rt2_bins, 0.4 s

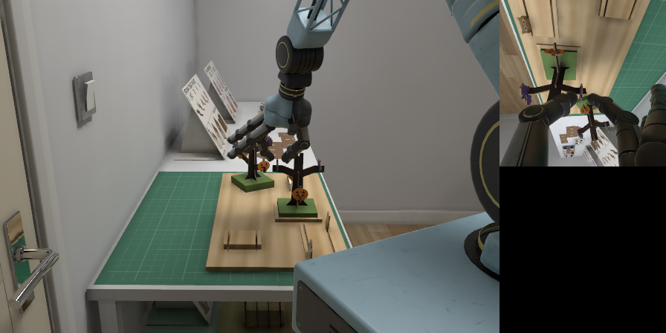R 809 -118 186, 35 -4 -94, 41 90 12, 17, tips 0 -21 176, 30 119 162, 0 19 178, -30 122 160. Camera -169 453 538, 85 -42 -32, -45 -90 0

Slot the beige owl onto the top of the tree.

0 90 110 139 127 126 128 227 128 128 128 128 129 127 128 128 128 128 129 127
